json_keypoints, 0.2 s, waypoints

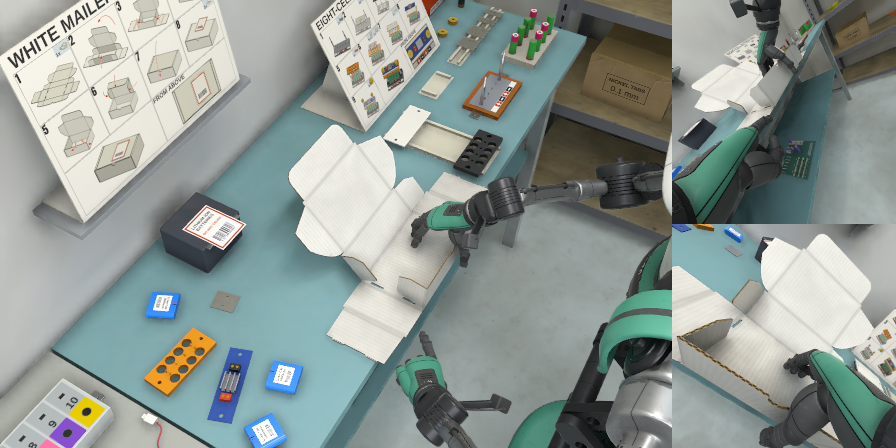R 480 -35 868, -2 -1 -100, 100 0 -2, 91, tips 16 -4 124, 21 102 125, 4 102 125, -13 103 122, -28 102 104. L 374 233 820, 12 -17 -98, -62 76 -21, 0, tips 26 -84 88, 26 -144 97, 6 -40 64, -9 -37 58, -21 -38 54. Base. Camera 143 902 2062, 35 -56 -75, -85 -52 -1
{"right": {"points": [482.7, -33.7, 988.4, 424.9, -34.6, 869.5, 536.1, -34.5, 867.4], "thumb": [16.4, -4.2, 123.7], "index": [20.9, 102.0, 125.1], "middle": [3.9, 102.2, 125.5], "ring": [-12.7, 102.8, 121.6], "little": [-28.0, 102.1, 103.6]}, "left": {"points": [360.0, 253.7, 937.2, 367.8, 240.7, 817.8, 380.2, 225.5, 821.9], "thumb": [26.4, -83.5, 87.5], "index": [26.4, -143.7, 96.8], "middle": [5.5, -40.0, 63.9], "ring": [-9.5, -37.3, 58.3], "little": [-20.9, -37.8, 54.4]}, "base": [0.0, 0.0, 0.000]}

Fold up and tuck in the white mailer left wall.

{"right": {"points": [486.9, -34.7, 977.6, 424.5, -35.7, 861.2, 534.5, -35.6, 854.4], "thumb": [17.0, -4.3, 123.8], "index": [20.8, 102.0, 125.1], "middle": [4.1, 100.3, 127.4], "ring": [-12.8, 103.2, 121.1], "little": [-28.0, 102.3, 103.5]}, "left": {"points": [368.0, 257.1, 907.8, 380.6, 239.0, 789.4, 392.8, 224.0, 794.7], "thumb": [26.8, -83.2, 87.6], "index": [26.5, -143.7, 96.7], "middle": [5.5, -39.4, 64.4], "ring": [-9.6, -37.3, 58.4], "little": [-20.1, -37.2, 55.0]}, "base": [0.1, 0.1, 0.000]}
